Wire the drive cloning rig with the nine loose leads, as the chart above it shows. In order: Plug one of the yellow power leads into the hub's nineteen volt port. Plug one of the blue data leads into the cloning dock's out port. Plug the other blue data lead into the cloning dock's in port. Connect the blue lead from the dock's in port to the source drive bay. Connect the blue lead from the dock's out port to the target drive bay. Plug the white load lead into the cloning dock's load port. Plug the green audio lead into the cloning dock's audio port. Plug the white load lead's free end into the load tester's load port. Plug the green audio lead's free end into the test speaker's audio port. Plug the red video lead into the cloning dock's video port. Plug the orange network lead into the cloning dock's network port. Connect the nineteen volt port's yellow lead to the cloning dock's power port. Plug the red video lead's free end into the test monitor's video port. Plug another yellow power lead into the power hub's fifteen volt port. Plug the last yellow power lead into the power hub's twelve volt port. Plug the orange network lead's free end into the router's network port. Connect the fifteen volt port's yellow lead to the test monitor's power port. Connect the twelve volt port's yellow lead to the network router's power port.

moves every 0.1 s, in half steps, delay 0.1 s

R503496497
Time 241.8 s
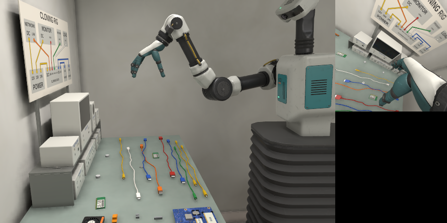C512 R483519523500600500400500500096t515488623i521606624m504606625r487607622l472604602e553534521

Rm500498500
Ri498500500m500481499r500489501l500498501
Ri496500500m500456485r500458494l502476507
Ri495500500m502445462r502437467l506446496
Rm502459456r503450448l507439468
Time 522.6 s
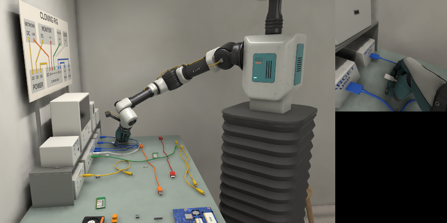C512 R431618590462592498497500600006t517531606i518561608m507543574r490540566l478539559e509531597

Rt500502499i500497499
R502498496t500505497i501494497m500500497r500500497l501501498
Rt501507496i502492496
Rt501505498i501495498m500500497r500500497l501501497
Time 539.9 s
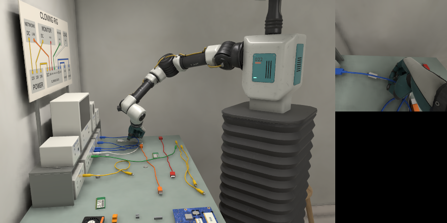C512 R450613595461591511532503595000t517539607i519551608m507543573r490540565l479539559e506515600

R486504466504516500500t501506496m500500497r500500497l501500497
R490506472m500500497r500500497
R495510481502504501500i498495497m500500497r500500497l501501498
R498508488i497496498m500500497r500500497l500500498
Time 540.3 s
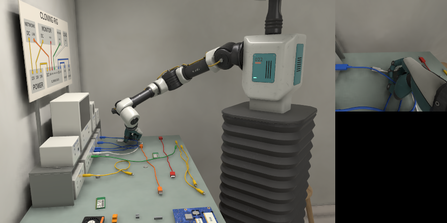C512 R447615589463592516542500591000t518540606i523549606m507543569r490540561l479539555e510532597

Rm500500497r500501497l500500498
Ri499495497m500500497l500500498
Rm500500497r500501498l500501498
Rm500501498r500501499
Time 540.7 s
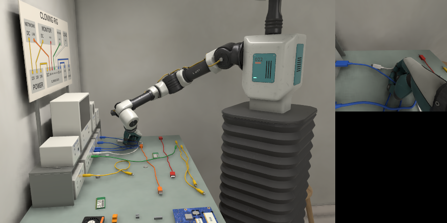C512 R447616588464592517542500591000t517540606i520550607m507543565r490540558l479540553e510535595

Rt501506497r500501499l500501499
Rm500501499r499501499l500501499
R501498498r499501499
R499500497r500502499l500501500
hold
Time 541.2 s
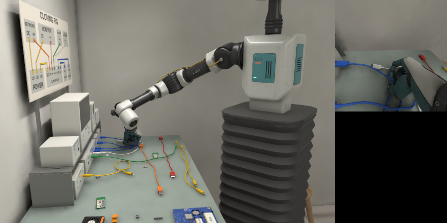C512 R447616588463591517542500591000t517540606i522549607m507545563r490542556l478541551e510535595

Rr500501500
hold
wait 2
Rt501498501i498501499m500500503r500499502l500499501
Rt500488501i497514501m500498507r500497506l501498505
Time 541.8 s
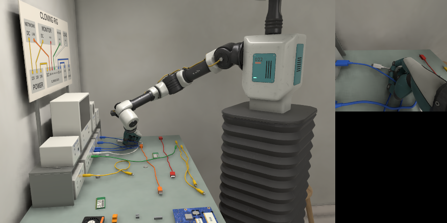C512 R447617588463591517542500591000t517540606i522549607m507545563r490543556l478542551e510536595

Rt499483500i494523501m500499507r500496506
Rt499483500i496522501m499500506r500499507
Rt499489500m499500506l500500502
Rr500501503l500500502
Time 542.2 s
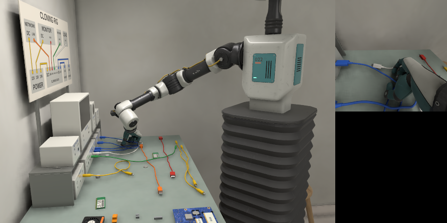C512 R447617588463591517542500591021t517522606i517572608m506544571r490540564l479540556e510536595

Rm500500502
Rr500500501l500500502
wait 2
R501490509501498503500t501507500i501493500l501499501
R501486518501496503500t501506500i500499499
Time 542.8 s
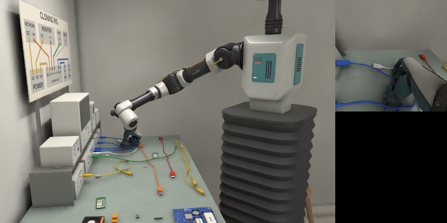C512 R446617588463591517542500591025t516519606i517575608m506543574r490540566l478540559e510536595

R498484525503494503500t500503499i500497499m500500499r500500498l501500499
R495486526501492503500t500506500i500495500m501500500r499500500l500500501
R489488526501488503500t500506500i500496501m500500501r500500501l500500501
R485488524501486503500t500501500i500496500m500500501r500500501l500500501
